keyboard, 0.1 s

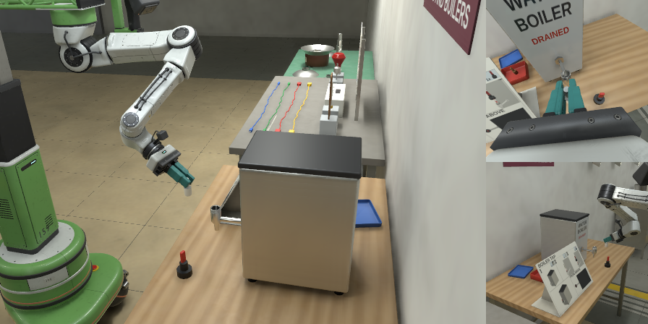R -183 632 1157, 74 55 -38, -46 0 -89, 12. Base. Camera 888, -1 44 90, 100 3 0

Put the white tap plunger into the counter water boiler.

> d5 s2 x12
